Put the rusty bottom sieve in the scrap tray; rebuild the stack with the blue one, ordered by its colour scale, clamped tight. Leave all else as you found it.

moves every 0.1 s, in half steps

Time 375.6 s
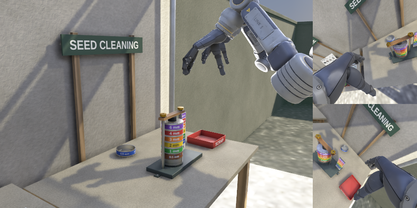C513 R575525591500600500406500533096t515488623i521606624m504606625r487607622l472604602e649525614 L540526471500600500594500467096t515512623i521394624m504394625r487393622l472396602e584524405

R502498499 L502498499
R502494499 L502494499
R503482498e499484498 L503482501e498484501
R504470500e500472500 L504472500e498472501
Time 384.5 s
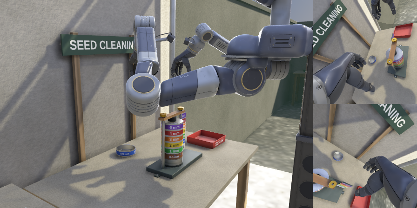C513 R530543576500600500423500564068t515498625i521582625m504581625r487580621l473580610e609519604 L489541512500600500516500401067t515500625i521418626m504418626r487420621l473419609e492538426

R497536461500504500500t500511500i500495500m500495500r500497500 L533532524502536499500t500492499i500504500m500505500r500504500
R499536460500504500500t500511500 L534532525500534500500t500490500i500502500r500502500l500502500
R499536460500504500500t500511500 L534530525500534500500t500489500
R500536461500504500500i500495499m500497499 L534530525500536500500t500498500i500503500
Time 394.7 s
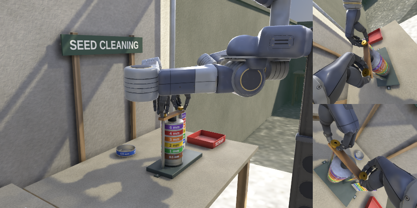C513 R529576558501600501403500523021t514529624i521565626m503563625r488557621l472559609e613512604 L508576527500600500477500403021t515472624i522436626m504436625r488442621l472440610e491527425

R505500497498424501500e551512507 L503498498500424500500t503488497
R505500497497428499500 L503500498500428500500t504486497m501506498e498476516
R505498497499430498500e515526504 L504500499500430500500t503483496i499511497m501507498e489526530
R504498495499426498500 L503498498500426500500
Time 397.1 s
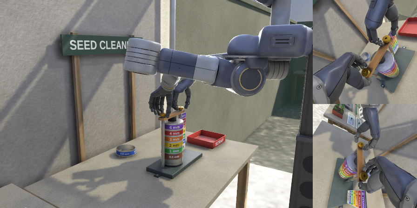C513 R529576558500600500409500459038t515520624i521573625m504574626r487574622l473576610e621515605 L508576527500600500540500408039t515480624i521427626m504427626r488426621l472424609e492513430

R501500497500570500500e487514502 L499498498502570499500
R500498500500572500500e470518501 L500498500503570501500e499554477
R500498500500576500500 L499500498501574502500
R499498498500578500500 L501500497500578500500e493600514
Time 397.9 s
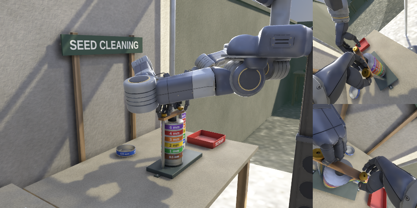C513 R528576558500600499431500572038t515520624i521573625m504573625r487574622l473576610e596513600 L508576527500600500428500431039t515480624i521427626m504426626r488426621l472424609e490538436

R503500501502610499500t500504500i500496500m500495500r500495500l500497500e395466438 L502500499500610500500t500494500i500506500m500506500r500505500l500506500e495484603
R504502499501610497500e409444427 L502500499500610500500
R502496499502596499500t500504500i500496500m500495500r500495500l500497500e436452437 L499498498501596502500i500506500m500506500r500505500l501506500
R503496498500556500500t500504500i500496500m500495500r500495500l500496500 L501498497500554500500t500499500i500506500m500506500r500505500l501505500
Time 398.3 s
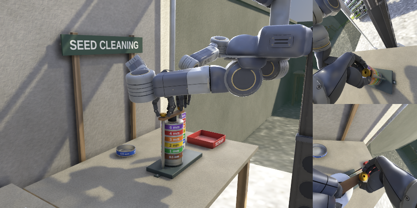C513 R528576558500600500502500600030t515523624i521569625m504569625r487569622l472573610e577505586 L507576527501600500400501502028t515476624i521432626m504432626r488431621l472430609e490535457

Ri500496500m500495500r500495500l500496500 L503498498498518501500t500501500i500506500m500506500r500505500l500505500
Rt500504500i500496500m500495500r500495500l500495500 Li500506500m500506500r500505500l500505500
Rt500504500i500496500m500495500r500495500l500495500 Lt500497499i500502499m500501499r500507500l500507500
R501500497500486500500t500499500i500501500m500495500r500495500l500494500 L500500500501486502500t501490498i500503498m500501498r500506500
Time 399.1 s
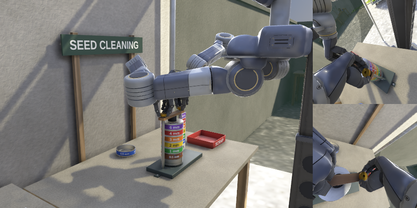C513 R529576558501600500454500589022t515528624i521566625m504563625r488559622l472562610e588502592 L508576527500600500411500454022t513474624i521436625m504436625r488442621l473440609e489536443

R504498495498392501500t501515496m500495498e610554565 L504498499500392500500t504484496i499510497m500505498
R505498497498398501500 L504498499501398502500
R503498498501408502500i500489497 L504498499503408501500e508448441
R505498497500416500500 L503498498502416499500
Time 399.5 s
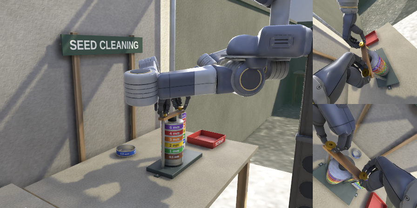C513 R529576558500600500406500533021t515529624i521567625m503563625r488559622l472562610e610510603 L508576527500600500467500406022t514474624i521437625m504437625r488442621l473440609e491530426

R505498497499422498500 L503498498500422500500e505426487
R505498497497424499500 L504498499500426500500e502444503
R505498497498426501500 L506498498500426500500e495494518
R505498497498426501500 L504500499498426501500e488528535
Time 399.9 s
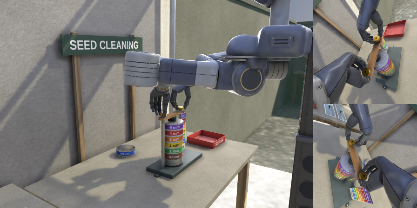C513 R529576558500600500401500483021t515529624i521567625m503564625r488559622l472561610e621516605 L508576527501600500516500401022t514473624i521436626m504436625r488442621l473440609e491521426

R505498497499424498500 L504498499499424503500
R505498497499422498500e479560505 L504498499499422503500
R505498497500414500500 L503498501498414501500
R506498498500400500500 L503498501498402501500e497486613
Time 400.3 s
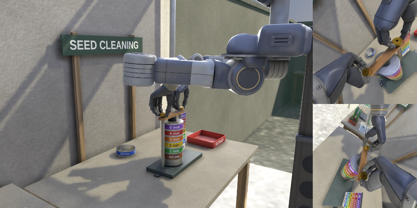C513 R529576558500600500432500427021t515529624i521567625m503564625r488559622l472561610e617528606 L508576527501600500574499432022t514473624i521436626m504436625r488442621l473440609e489521439

R506498498500392500500e413530486 L503500501498392501500e508492630
R506498498500390500500 L502500499498390501500e522462625
R506498498502388499500 L503500498497390502500e537426615
R506498498502388499500 L503498498497388502500t505485496i499511497e548420603
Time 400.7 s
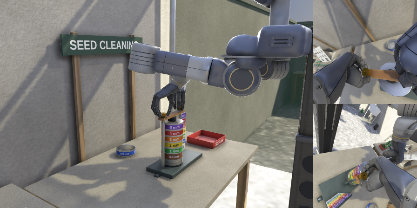C513 R529576558500600499506499400021t514529624i521566625m503564625r488559622l472561610e598532602 L507576528501600501600499506022t514473624i521436625m504436625r488442621l473440609e493512464

R506498498502414499500t501507498i500495499m501497499 L503496498498414501500t502492498i500506498m500502499e540448570
R504498499502460499500t500501500i500501500m500501500 L504498499498460501500t499500500i500501500m500499500
R506498498504516499500t501499500i500503500m500502500r500502500l500502500 L504498499498516501500t499502500i500499500m500498500r500498500l500498500
R506498498504568499500t501499500i500504500m500504500r500503500l500503500 L504498499500568500500t500503500i500497500m500497500r500497500l500497500e487486456
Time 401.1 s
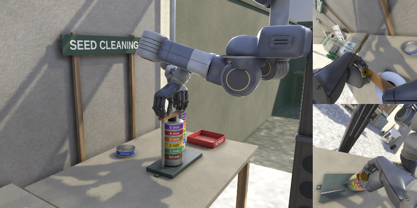C513 R529576558500600499537499407024t513526624i521567625m503564625r488560622l472562610e589531598 L507576528500600500593500537025t514474624i521434626m504435625r488441621l473440609e498505472

R504498499502600499500t501498500i500505500m500504500r500505500l500505500 L504498499500600500500t500504500i500497500m500497500r500495500l500495500
R504498499500610500500t501495500i500506500m500508500r500511500l500510500e599504532 L506498498500610500500t500506500i500493500m500493500r500489500l500489500
R502500499500612500500t501495500i500503500r500511500l500511500e599486525 L503498498500610500500t501504500m500493500r500487500l500488500e474520387
R499500498502612499500 L501498497500608500500m500495500l500490500
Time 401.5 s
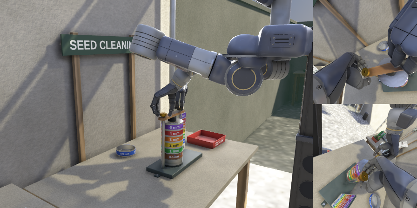C513 R530576558500600500462500407036t514522624i521573625m503572625r487570622l472572610e610531605 L508576528500600500592500460037t514479624i521427626m504428625r488431621l472429609e493504452

R498500497500604500500r500504500e574450510 L499498496502600499500i500499499m500499500
R499498496499588503500m501500500e549426501 L499498496503586501500r500499500e494546402
R502500496501576502500 L501500497500576500500
R502500499500572500500e511454495 L501502497500572500500
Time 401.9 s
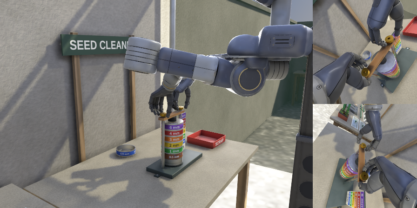C513 R529576558500600500412500452038t515520624i521573625m504573625r487574622l472575610e621517605 L508576527500600499547499412038t515480624i521427625m504427625r488426621l472424609e491512432

R500498500500572500500e498498501 L499498498502572499500
R501500497500574500500e481522504 L501498497502572499500
R501500497500576500500 L499498498501574502500
R499498498500578500500 L501498497501576502500e491588504
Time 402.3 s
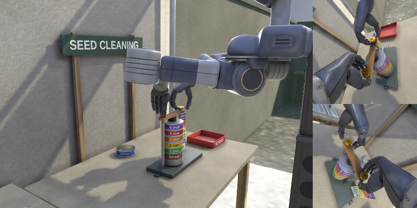C513 R529576558501600500400501505038t515520624i521573625m504573625r487574622l472575610e617517605 L508576527500600500495500400038t515480624i521426625m504427625r488426621l472424609e492520424

R497498499500578500500 L501500497500580500500e492612527
R497498499500588500500 L501502497500588500500e494596548
R500500500500600500500 L501502497500600500500
R500498500500608500500 L503500498501608502500
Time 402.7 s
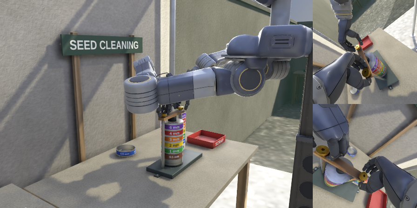C513 R529576558500600500424500565038t515520624i521573625m504573625r487574622l472575610e599513601 L508576527501600500435500424038t515480624i521426625m504427625r488426621l472424609e490538434

R503500501500610500500t500501500i500499500m500499500r500498500e388490446 L502498499501610502500t500499500m500501500r500501500l500502500e492488598
R503500501502610499500t500505500i500496500m500495500r500495500l500496500e402456434 L502498499499610503500t500495500i500504500m500505500r500505500l500506500e494468605
R503500501501610497500r500495500e421446430 L501498497499608503500
R503498498500578500500t500504500i500496500m500495500r500495500e450468452 L501498497500578500500t500496500m500505500r500505500l500505500
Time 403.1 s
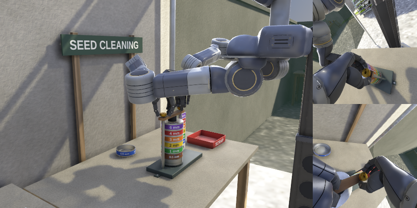C513 R528576558500600500495500600031t515524624i521570625m504569625r487570622l472572610e579507588 L508576527500600500400500495032t515477624i521429625m504431625r488430621l472429609e490535455

R503496498500534500500t500504500i500496500m500495500r500495500l500495500 L502498499500534500500t500496500i500503500m500505500r500505500l500505500
Ri500496500m500495500r500495500l500495500 Li500503500m500505500r500505500l500505500
Rt500501500i500496500m500495500r500495500l500494499 Lt500501500i500503500m500505500r500505500l500505500
Ri499500500m500499500r500495500l500495499 Li500503500m500505500r500505500l500505500
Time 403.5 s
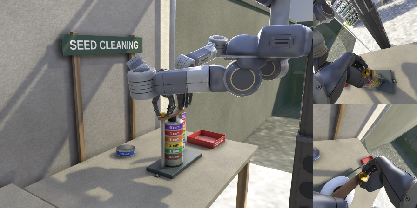C513 R529576558500600500510500599025t515526624i521566625m504565626r487564622l472567609e576506586 L507576527501600500401501510026t515475624i521433625m504436625r488436621l472435609e490534459

Rt500507498i500497499m500499499r500497500 Li500503501m501500500r500505500l500505500
R502500499500486500500t501514496i500494498m500497498 L502500499500486500500i500503500r500505500l500505500
R502500499500446500500t501517495i500492498m500496498e531486517 L502500499498446501500i500504500r500505500l500505500e493510451
R502500499500408500500t501515496 L502500499498408501500r500505500l500505500
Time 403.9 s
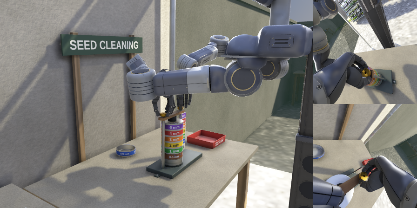C513 R528576558500600500493500600022t516528624i521565625m504565625r487561622l472564609e579504587 L508576527500600500400500493026t515476624i521436625m504435626r488442622l472441609e490535454

R503498498500392500500t500515496i499492498m500495498l501499500 L503498498501392502500t500494499m500503499r500499500l501499500e496510394
R503498498500390500500e600514562 L503498501501390502500t501487497i499506498m500505498r500498500
R504500499498394501500e609538561 L501498502502394499500t502482496i499509497m500507498
R504500499499400503500t499513496e609560554 L501498502502398499500t502484496m500508497
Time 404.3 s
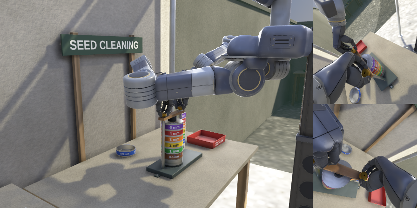C513 R529576558501600500424501565021t516529624i521566625m504565625r487561622l473563609e599506599 L508576527500600499435499424022t515473624i521437625m504434626r488442622l473441609e490535433

R504498499501408502500 L501498502503406501500i499510497m500508497r500501500e508452441
R504500499500416500500 L501498502501416502500t500485496
R503500498498420501500 L500498500500422500500t499488497i499508498m500507498e505432487
R503498498498422501500 L500498500502424499500t499489497e504444502
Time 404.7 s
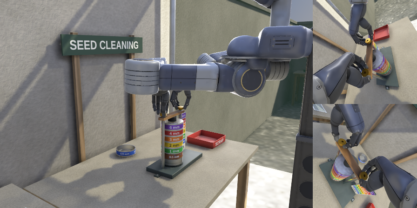C513 R529576558501600500401501514021t516529623i521566625m503565625r487561622l473563609e617514605 L508576527500600500487500401022t516473624i521437625m504435626r488443622l473440609e491522425

R504498499498426501500 L501500497500426500500t499487497e497480514
R503498498498426501500 L501500497500426500500t499485496i500510497m501508497
R503500498500424500500e499554506 L501500497500422500500
R503498498500422500500 L501498497500420500500t500486496
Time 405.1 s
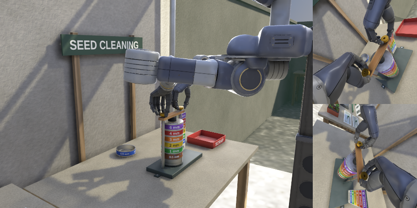C513 R529576558500600500412500452021t515529623i521566625m503566625r487561622l473563609e621523606 L508576528500600500548500412022t515472624i522437626m504434626r488443622l473440609e490518431

R503498498500414500500e460554498 L501500497500414500500e494482587
R504498499500402500500 L501500497499402498500
R504498499500394500500e414530488 L501500497499394498500e508492625
R503500498500390500500 L501500497498390501500t499491498i499507498m500508498e516488620
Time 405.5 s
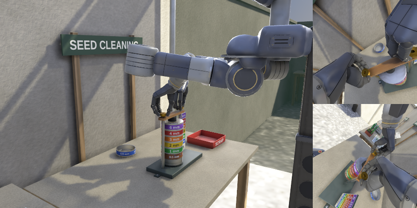C513 R529576558500600500455500411021t515530623i521566625m503566625r487561622l473563609e609532605 L508576528501600501589500455022t515472624i522437626m504434626r488443622l473440609e490515452

R503498498501388502500 L501500494498390501500t500489497i499508497m500508497e532460611
R503498498501390502500 L503500493497390499500t500487496e545436598
R503498498502412499500t500507499i500495499m501496499 L504498495500410500500t500493498i499505498m500505498e538452571
R503498498502456499500t500501500i500499500m500499500 L504498495500456500500t500499500i500501500m501500500
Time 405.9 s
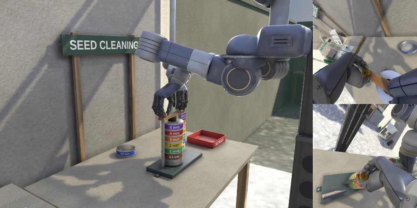C513 R529576558500600499538499408022t515528624i521565625m504565625r487561622l473563609e589531598 L507576528499600500592501539022t515472624i522437625m504434626r488443622l473440609e498505472

R505498497503510501500t500499500i500502500m500502500r500502500l500501500 L505498494499510498500t500502500i500499500m500499500r500498500l500498500
R505500497503564501500t500498500i500503500m500503500r500503500l500503500 L507500495501564497500t500503500i500498500m500497500r500497500l500497500e490482456
R503500498500598500500t500498500i500505500m500505500r500505500l500505500e586510534 L506500498502598499500t500504500i500497500m500496500r500495500l500496500e483476425
R503498498500608500500t500495500i500506500m500506500r500509500l500509500 L505500497500610500500t500507500i500492500m500493500r500490500l500490500e470508402
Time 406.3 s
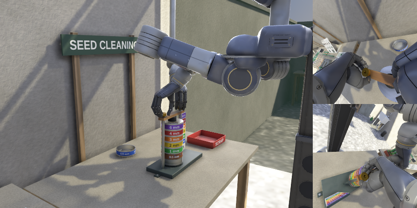C513 R529576558500600500503500400028t514526624i521568625m504568625r487564622l473565609e598532602 L508576528500600500600500503028t515476624i522433626m504431626r488440622l473437609e496502465

R501498497500610500500r500510500l500510500 L503498498500610500500t500504500i499491499m500494499r500488500l500488500
R498498497500612500500e589482517 L501498497502610499500m500497499r500489500l500489500
R498498497499604503500e574454510 L501498497502604499500i499498500e487534378
R501498497499590503500t501499500e553426503 L502498496502592499500i500501501e492554392
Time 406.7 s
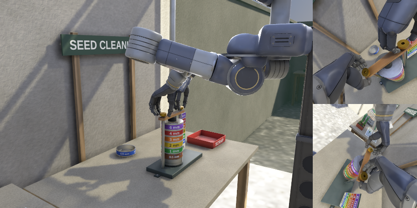C513 R529576558500600500430501428036t514521624i521573625m504573625r487574622l473575609e617527606 L508576528500600499572499430039t515480624i521425625m504426625r487427622l473425609e492507440

R502500496500582500500 L502500496502582499500
R501498497500576500500e510434493 L501498497502576499500i500501500
R501500497498572501500e495480496 L499498498502572499500
R501500497498572501500e482520502 L500498500503572501500
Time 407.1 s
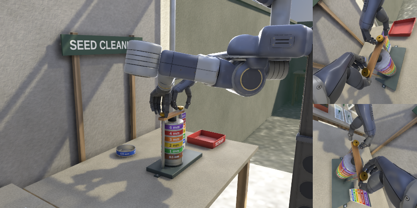C513 R529576558500600500402500478037t515521624i521573625m504573625r487574622l473575609e621515605 L508576527501600499522499402038t515480624i521427625m504426625r487426622l473424609e492514426

R500498500500574500500e462526501 L500498500501572502500e495562486
R498498501500576500500 L499498498501576502500e493602505
R497498499500578500500 L501500497500580500500e493610522
R499498498500588500500 L502502496500588500500
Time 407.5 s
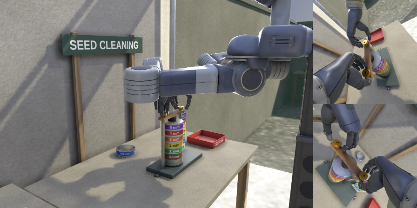C513 R529576558500600500406501533037t515521624i521573625m504573625r487574622l473575609e610516604 L508576527500600500466500406038t515480624i521426625m504426625r487426622l473424609e491533427

R500498500500602500500 L502500496500600500500
R501500502500608500500e379496454 L501500497501608502500
R503502501502610499500i500499500m500499500r500498500l500498500e387478444 L500500500501610502500i500502500m500502500r500502500l500501500e493490599
R503500501501610497500t500504500i500496500m500495500r500495500l500495500e401444429 L502498499499610503500t500496501i500505500m500505500r500505500l500505500e495474607
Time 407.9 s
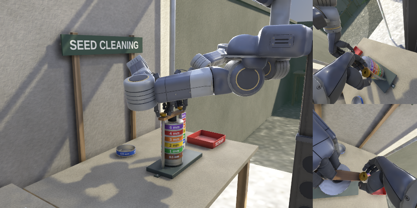C513 R529576558499600500456500590037t515521624i521573625m504573625r487574622l473575609e587513596 L508576527501600500410501456038t515480624i521427625m504427625r487426622l473424609e489537444

R502498499501610497500r500495500l500494500e420442429 L501498497498608501500m500505500r500505500
R502496499502578499500i500496500m500495500r500495500l500495500 L501498497500576500500t500496500i500505500m500505500r500505500l500505500
R503498498500534500500t500503500i500496500m500495500r500495500l500495500e480494482 L502498499500534500500t500495500i500505500m500505500r500505500l500505500
R504500499i500496500m500495500r500495500l500495500 Lt500495500i500505500m500505500r500505500l500505500
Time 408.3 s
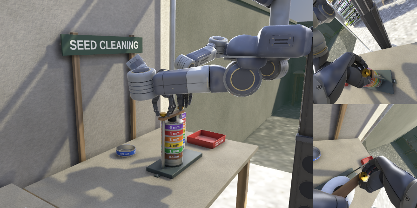C513 R528576558500600500510500599027t515525624i521568625m504567625r487567622l473568609e576506586 L507576527501600500401501510028t515476625i521433625m504433625r488433622l473431609e490534459

R504498499500500500500t500503500i500496500m500495500r500495500l500496500 Lt499500500i500505500m500505500r500505500l500505500
R502498499500498500500t500498500i500496500m500495500r500495500l500496500 L504500499501498502500i500506500m500505500r500505500l500505500
R502500499500466500500i500501500m500495500r500495500l500496500 L504500499501466502500t500493498i500502499m500501499r500505500l500505500e494502470
R501500497500422500500t500505499i500498499m501499499 L502500499498422501500t501485497i499504499m500501499
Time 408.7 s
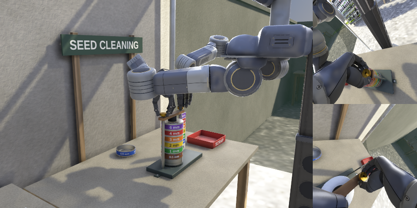C513 R529576558500600500501500600024t515524624i521565626m503562626r487561622l472563609e578505587 L508576527500600500400500501024t515476625i522437626m504437626r487439622l473437609e490534456

R502498496500398500500t501512497i500494498m501498498e573480543 L502498499500398500500t502479494i499506497m500502498e494514402
R501498494498392501500t501518496i500490498m501497498 L504498499502392499500t502482495i499508497m500504498
R504498495498392501500t501515496e604526560 L504498499500392500500t502488497i500506498m500504499e505496405
R504498495498396501500i500490497m500494498e607566561 L504498502500396500500i500507498
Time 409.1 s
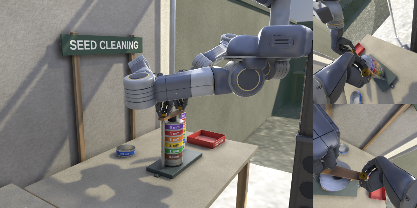C513 R529576558501600500438501578021t515528623i521566626m504563625r487559622l472561609e596505597 L508576527500600500422500437021t514472624i521436625m504435625r488441622l473439609e490535435

R502498496499404503500t502513497i499489497 L504498502500404500500t502486497i499508498e508458437
R504498495500414500500 L503496501502414499500t502484496m500505498e510436454
R504498495500420500500e573530518 L503498498503420501500
R504500495497422499500 L502498499503422501500t502488497i500506498m500504498
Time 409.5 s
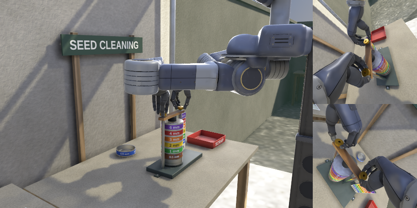C513 R529576558500600501401500513021t515529624i521566626m503563626r487559622l472561609e615513604 L508576527500600500487500401021t515472624i521436625m503435625r488441622l473439609e491523424

R505498497497424499500 L503498501500424500500e500464510
R505498497498426501500 L503498501499426498500t502489497e494488526
R505498497500424500500e502544503 L502498499499424498500t502488497i499508498m501505498
R505498497499422498500e485546503 L502498499500420500500t502486496m501506498
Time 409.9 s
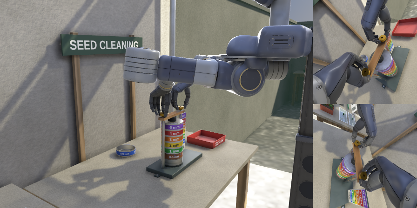C513 R529576558500600501409500458021t515529624i521567626m503563626r487559622l472561609e621522606 L508576527500600499541499409021t515472624i521436625m504435625r488441622l473439609e491517429

R505498497499418498500 L502498499501416502500t502484496i499510497
R507498495499406498500 L502498499500406500500m500507498
R508498497499394498500e422540488 L500498500500394500500t502490498i500508498m500505499e503492621
R506498498499388498500e406518482 L500498500500390500500t501490497m500506498e512494625
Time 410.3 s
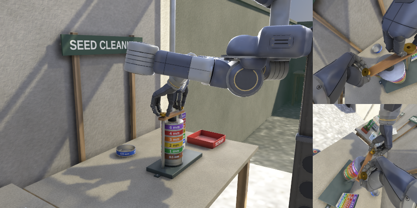C513 R529576558499600500447500415021t515529624i520567626m503563626r487559622l472561609e611532605 L508576528500600500585500447021t515471624i521436625m504435625r488441622l473439609e490513450

R508498497501388497500 L501500497500390500500t502487496i499508498e527472615
R508498497501388497500 L502500496498390501500t502484495i499509497e538456602
R506498498501396497500t502510498i500491498m501495498 L502498496498396501500t502488497i499507498e540458584
R507498500501436497500t501504499i500497499m500498499 L503498498500436500500t500496499i500502499m500501499
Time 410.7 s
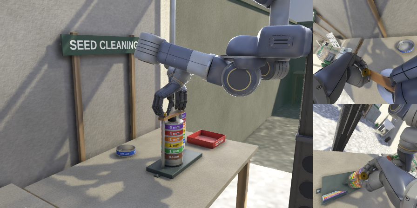C513 R529576558499600499534500406021t514528624i520566626m503563626r487559622l472561609e590532598 L507576528500600500594500535021t516472624i521436625m504435625r488441622l473439609e497506471

R507498500502486499500t501500500i500501500m500501500r500501500l500501500 L503498498500488500500t499501500i500499500m500499500r500499500l500499500e507490510
R509498499502544499500t500498500i500503500m500502500r500503500l500502500 L505498497500544500500t499503500i500498500m500498500r500497500l500497500
R508498497502588499500t501497500i500504500m500504500r500504500l500504500e575510531 L504498499500588500500t500503500i500497500m500497500r500496500l500496500e483480436
R505498497502608499500t501497500i500505500m500504500r500505500l500505500e593504533 L504498499500608500500t499504500i500496500m500495500r500495500l500495500
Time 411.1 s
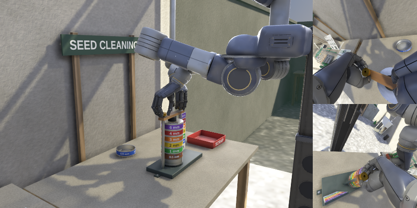C513 R529576558499600500512500401027t514525624i521569626m503566626r487562622l472563609e596533601 L507576528500600500599500511027t515475624i521433626m504433625r488438622l473436609e497503467

R502500496499612498500t501494500i500505500m500509499r500512500l500512500 L505498497502610499500t500506500i500493500m500493500r500488500l500488500e472514391
R501500497499612498500t500496500m501508499r500511500l500511500e594486521 L502498496502608499500t500504500r500489500
R498500497499608498500t500497500m501505499 L501500497502606499500i500497500
R499498496498596501500m501500500e559436506 L501498497502596499500e488554390
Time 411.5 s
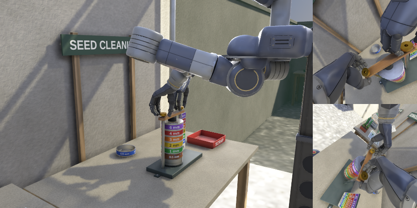C513 R529576558501600501443501418038t515521624i521574626m504574625r487573622l472574609e616529606 L508576527500600499582499443038t515479624i521426626m503427625r487427622l472425609e492505443

R502498496499586503500 L501498497502586499500
R502498496500578500500 L501498497502578499500
R502500496500574500500e498460494 L501498497501574502500
R501500497500572500500e486498500 L502498499503572501500
